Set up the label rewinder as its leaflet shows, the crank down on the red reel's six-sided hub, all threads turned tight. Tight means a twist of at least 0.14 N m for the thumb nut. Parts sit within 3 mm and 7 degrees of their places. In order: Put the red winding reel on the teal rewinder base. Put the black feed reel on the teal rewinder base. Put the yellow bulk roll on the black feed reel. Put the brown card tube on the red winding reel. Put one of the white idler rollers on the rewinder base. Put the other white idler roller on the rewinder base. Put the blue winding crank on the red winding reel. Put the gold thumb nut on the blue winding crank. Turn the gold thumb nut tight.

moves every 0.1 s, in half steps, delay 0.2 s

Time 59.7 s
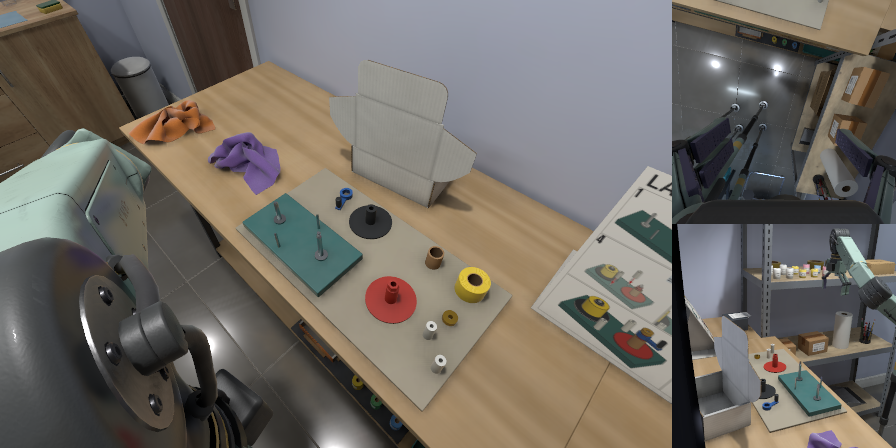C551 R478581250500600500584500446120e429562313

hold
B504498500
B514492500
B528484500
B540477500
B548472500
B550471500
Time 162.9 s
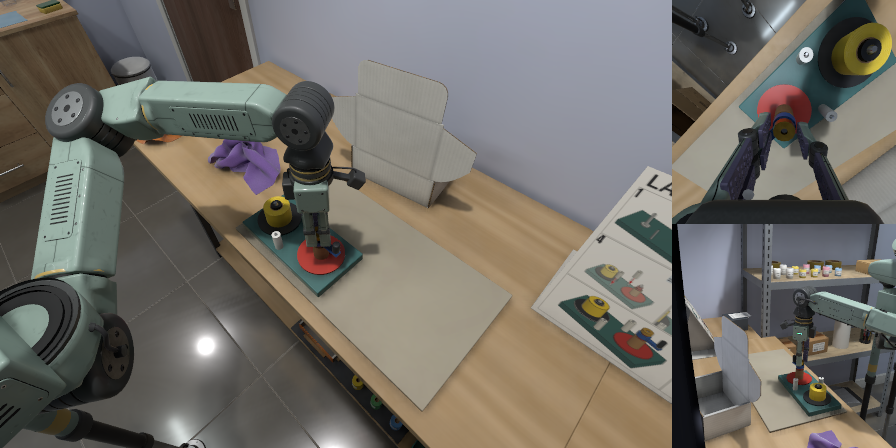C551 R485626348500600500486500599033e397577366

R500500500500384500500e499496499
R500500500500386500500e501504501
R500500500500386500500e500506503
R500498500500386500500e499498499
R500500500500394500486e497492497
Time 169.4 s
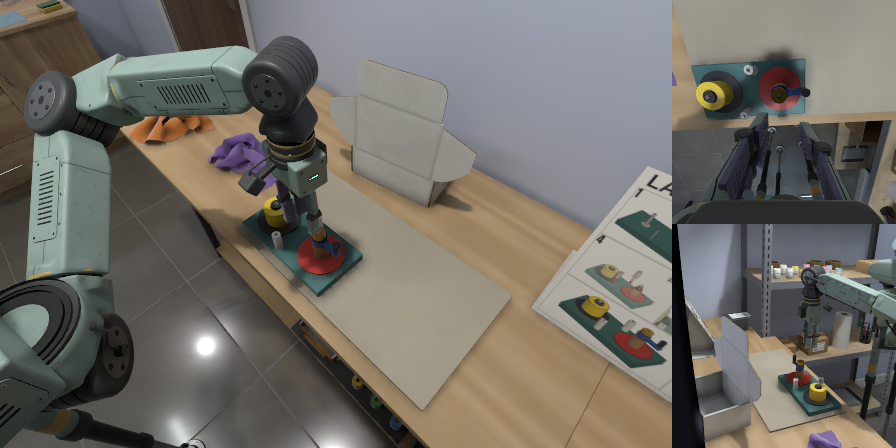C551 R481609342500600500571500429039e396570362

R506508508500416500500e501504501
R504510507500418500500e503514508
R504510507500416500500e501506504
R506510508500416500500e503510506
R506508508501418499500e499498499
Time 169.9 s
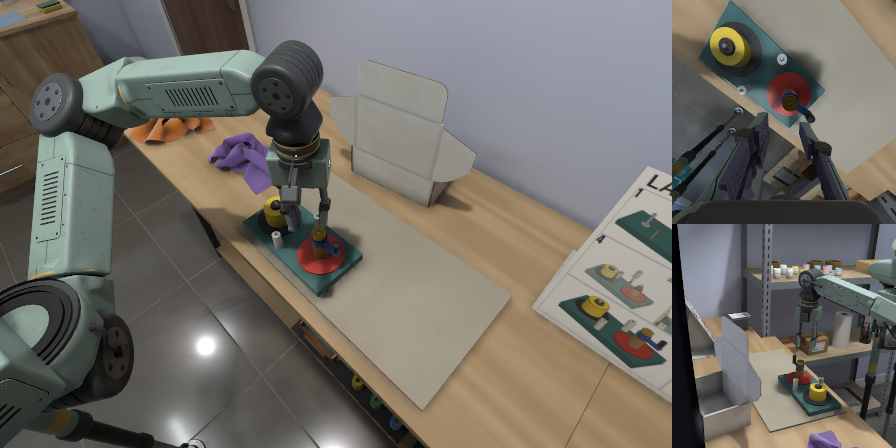C551 R482612344500600500600500498039e396572363

R504510507501418499500e500500500
R503510508500418500500e500498500
R504512507500418500500e503508506
R506512508500418500500e503506503
R506514508500426500500e503510506
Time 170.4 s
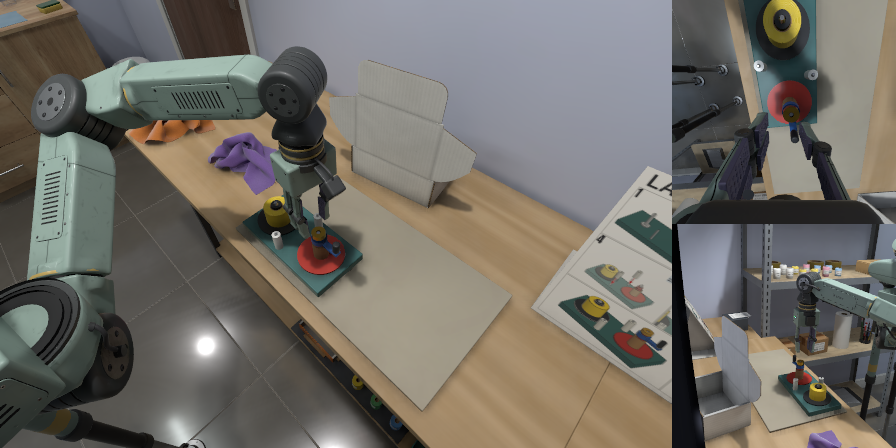C551 R483614346500600500573500568039e397572363

R504522510500454500500e506528514
R506530508500482500500e506534517
R504526507
hold
hold
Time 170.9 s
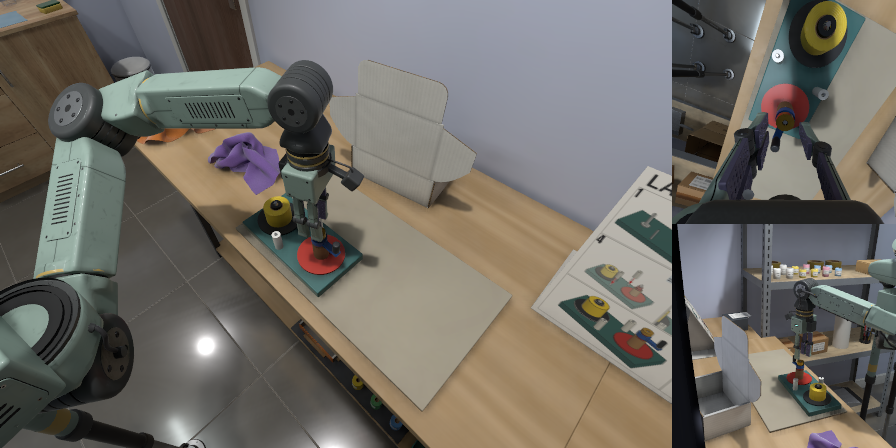C551 R485620348500600500538500593039e398577366

hold
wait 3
R501512499
R501524499
R500528500
R499522501500500500480
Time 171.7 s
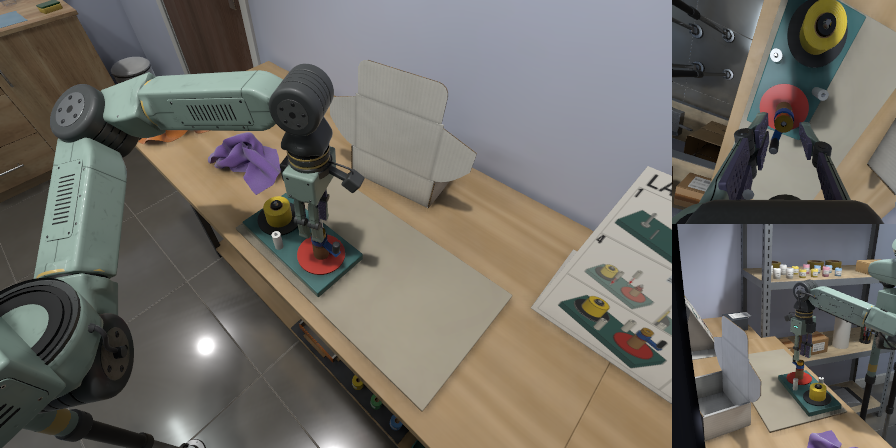C551 R485621348500600500538500592039e398578366

R500514500
R500508500
hold
hold
R500502500500546500500
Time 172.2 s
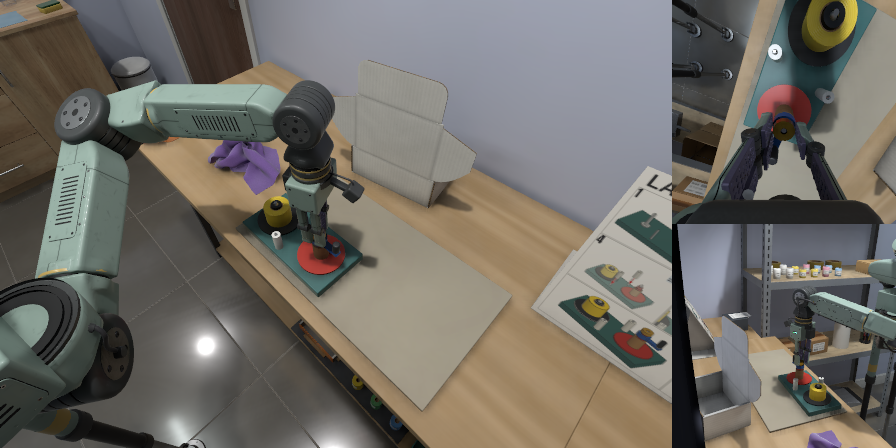C551 R485626348500600500538500592026e398580367

R500502500500590500491
R500502500500612500500e507526510
R500500500500614500500e504512504
R500500500500612500500e500500500
R499500501500610500500e503502500
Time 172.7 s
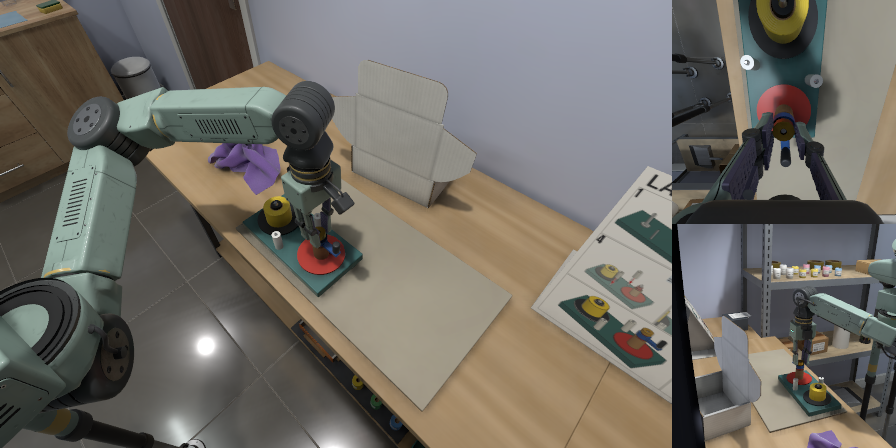C551 R485626348500600500579500561026e399585369

R500500500500582500500
R500500500500554500500
R500500500501530501500
R500500500500516500500
R500500500500508500500
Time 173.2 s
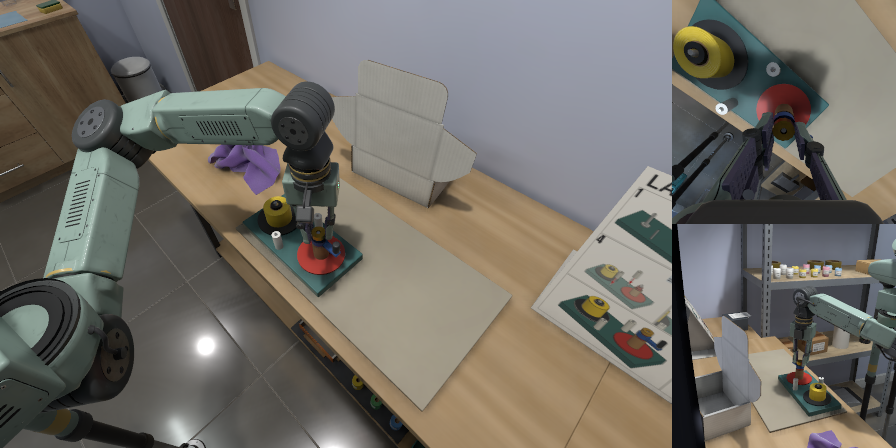C551 R485626348500600500599500487026e400587370

R500500500500506500500
hold
hold
R500500500500538500500e493480493
R500500500500576500500
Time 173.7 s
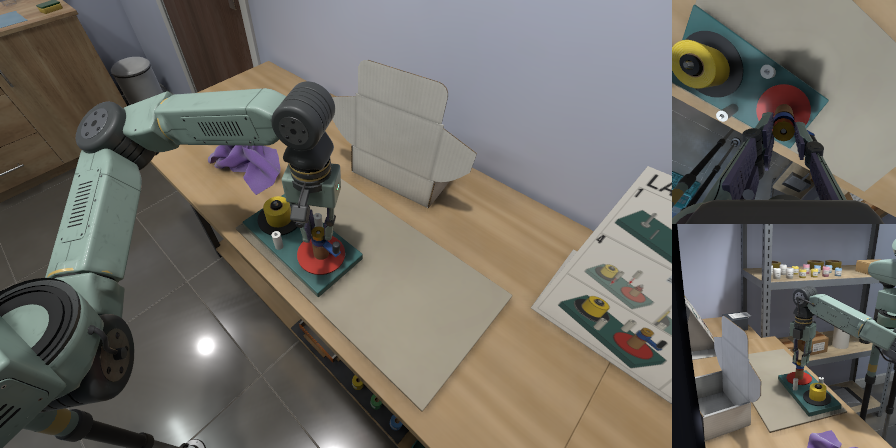C551 R485626348500600500598500479026e400588370

R500500500500592500500e497492497
R500500500500588500500e499494499
R500500500500568500500
R500500500500546500500
R500500500500524500500
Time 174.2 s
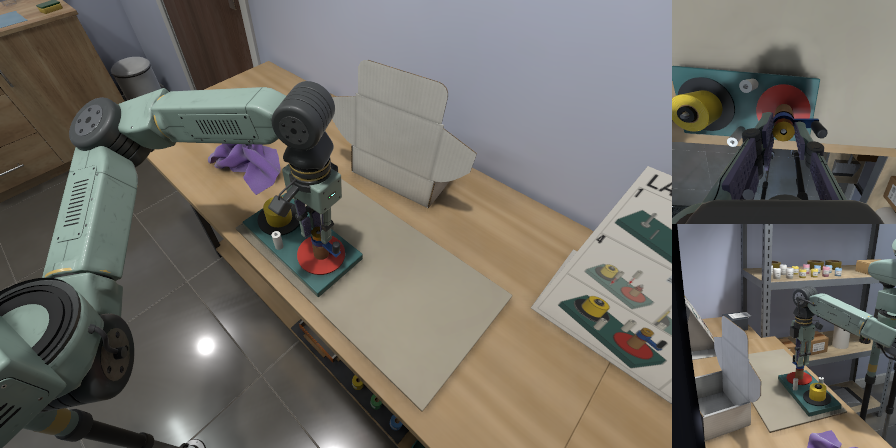C551 R485626348500600500571500429026e399585369

R500500500
hold
hold
R500500500500534500500e493480493
R500500500500568500500
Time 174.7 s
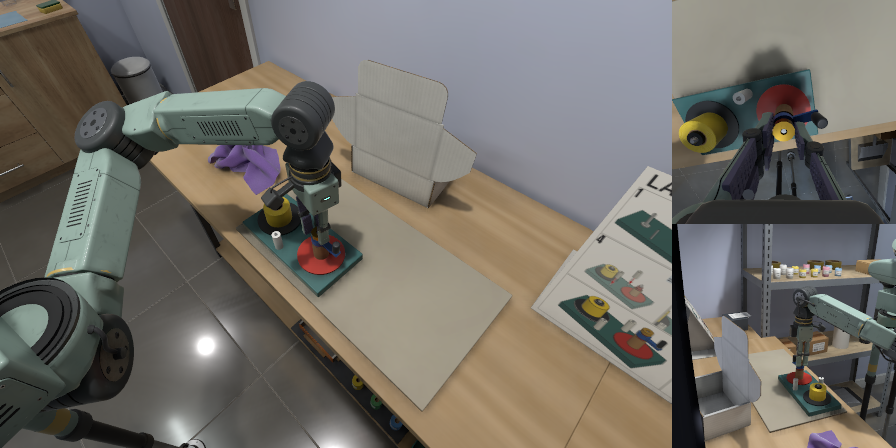C551 R485626348500600500554500416026e400587370

R501500501500584500500
R503500503500582500500e511526508
R500500500500552500500
R500500500501520499500
hold
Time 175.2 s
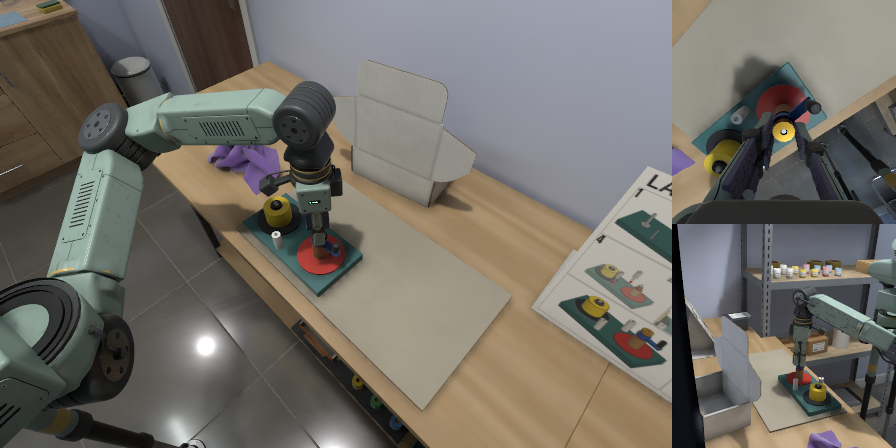C551 R485626348500600499505499400026e401589370

hold
R501500501500502500510
R501500501500502500507
hold
hold
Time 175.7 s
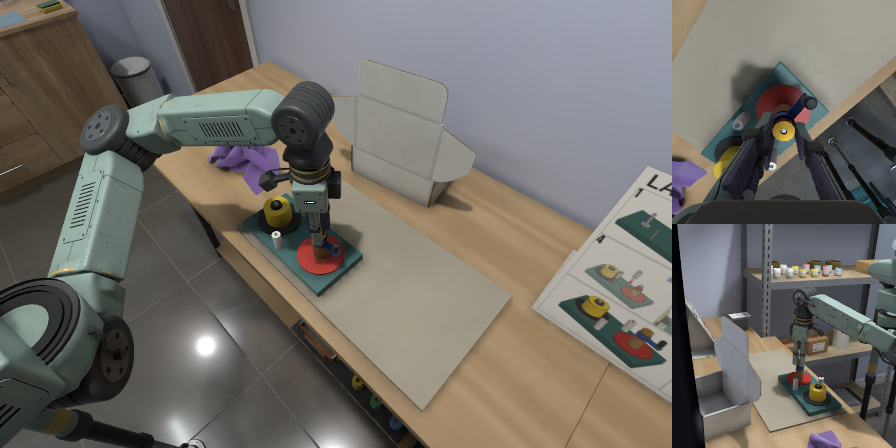C551 R485626348500600500496500400026e401590370

R500490500
R499472499
R499452496500500500540
R496434490500500500540
R487430479500500500540
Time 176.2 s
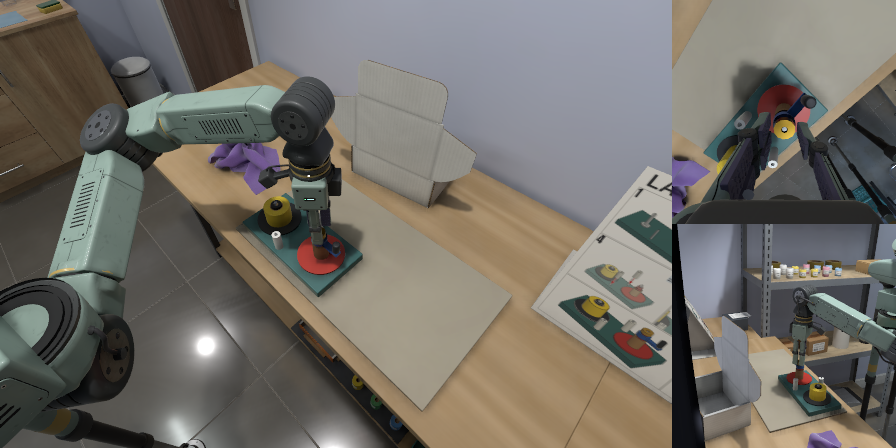C551 R485624348500600500496500400033e401588370

R474434461501500501540
R470450454501500501534
R474466458
R483482475
R491494489
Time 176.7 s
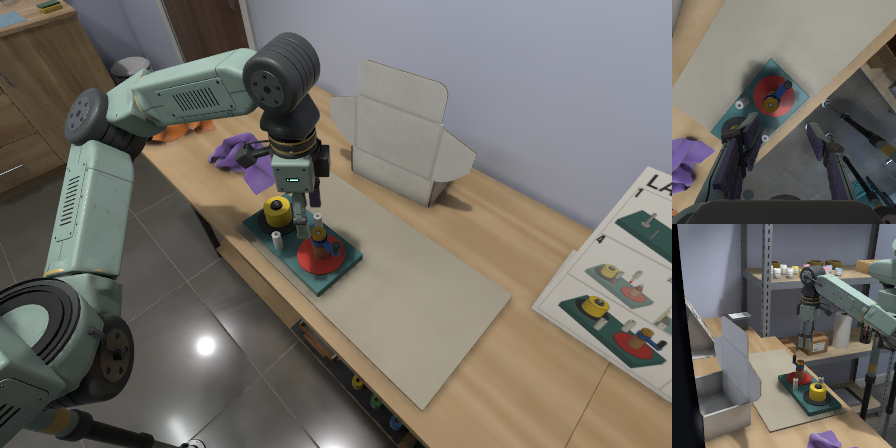C551 R480607341500600501496501400063e401580367

hold
R500500500
hold
hold
hold
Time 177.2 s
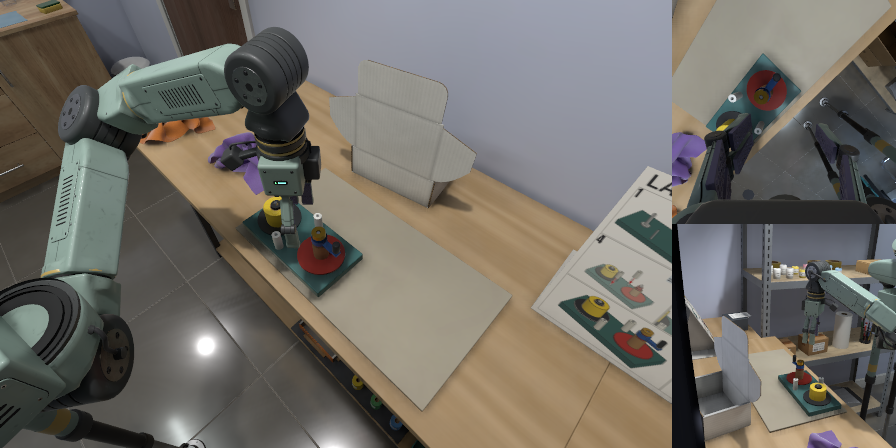C551 R478605338500600500496500400080e400578366

hold
hold
hold
hold
hold
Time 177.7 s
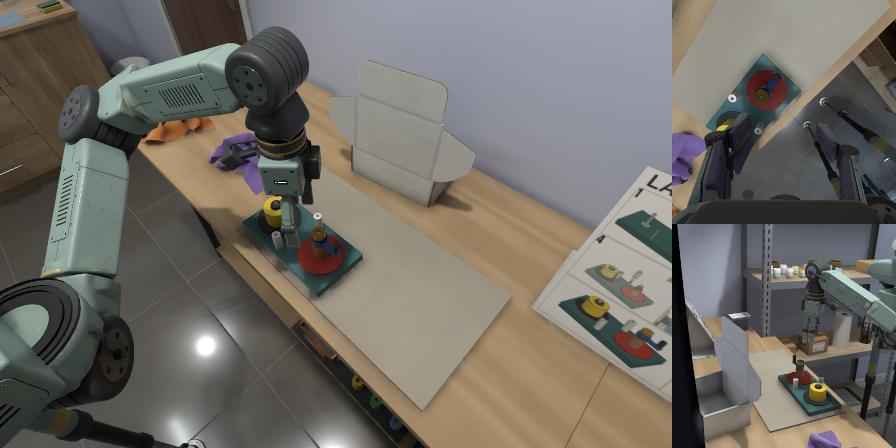C551 R478605338500600500495500400080e400578367

hold
hold
hold
hold
hold
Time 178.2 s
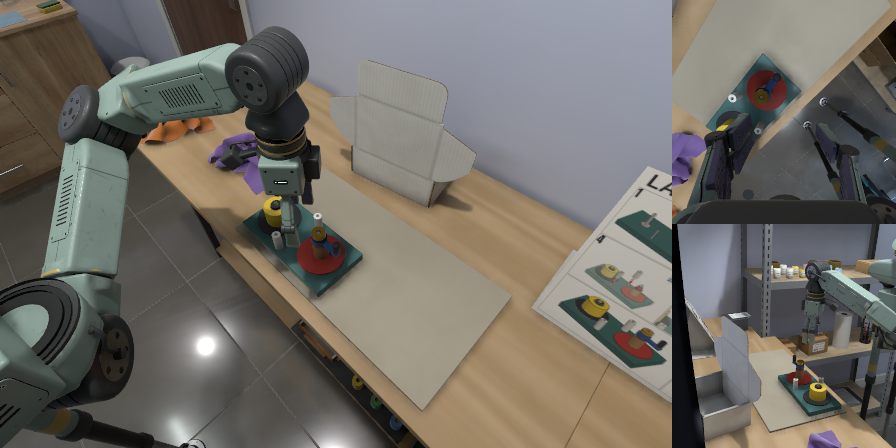C551 R478605338500600500495500400080e400578367

done
